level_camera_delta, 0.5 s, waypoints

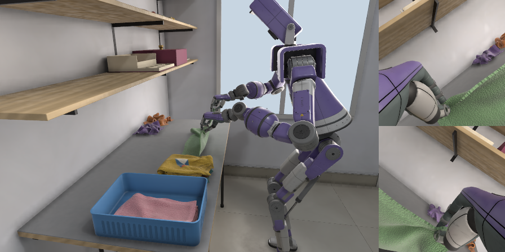R 141 410 1524, -50 86 -1, -86 -50 -2, 0, tips 17 41 122, 18 56 124, 6 45 62, -10 43 56. L 61 410 1154, -45 87 21, 78 50 -36, 0, tips 16 -40 123, 16 -57 125, 7 -45 63, -10 -43 55. Base. Camera 569, -1 32 95, 100 3 0

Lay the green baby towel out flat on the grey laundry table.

R496501501500500500500t500513495i501485493m500499500r500500500 L496501500500500500500t501485494i503518492m500500500r500501501 B488500500
